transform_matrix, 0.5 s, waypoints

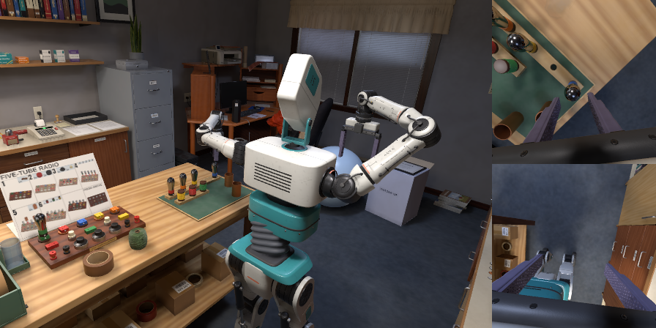R 340 -150 406, 0 0 -100, 0 -100 0, 128. L 354 715 163, 0 0 -100, 60 80 0, 57. Base. Camera -988 -622 884, 72 59 -37, 65 -76 5
right matrix: 1.000 0.000 0.001 0.340 0.000 -1.000 0.000 -0.150 0.001 0.000 -1.000 0.406; gripper: 0.128
left matrix: -0.797 0.604 -0.001 0.354 0.604 0.797 0.003 0.715 0.003 0.001 -1.000 0.163; gripper: 0.057
base: 0.000 0.000 0.000

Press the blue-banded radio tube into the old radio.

right matrix: 1.000 0.000 0.000 0.340 0.000 -1.000 0.000 -0.150 0.000 0.000 -1.000 0.406
left matrix: -0.797 0.604 -0.002 0.350 0.604 0.797 0.003 0.715 0.003 0.001 -1.000 0.142
base: 0.001 0.000 0.000
